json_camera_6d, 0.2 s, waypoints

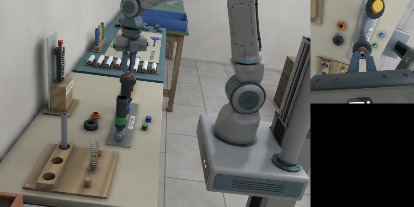R -99 -125 1191, -12 89 43, 93 -6 37, 14. Camera 1469, 12 -89 -44
{"arm": {"position": [-0.099, -0.125, 1.191], "rotation": [-0.361, -0.446, 0.819, 0.925, -0.061, 0.375], "gripper": 0.014}}

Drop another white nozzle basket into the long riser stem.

{"arm": {"position": [-0.099, -0.125, 1.191], "rotation": [-0.361, -0.446, 0.819, 0.925, -0.061, 0.375], "gripper": 0.029}}
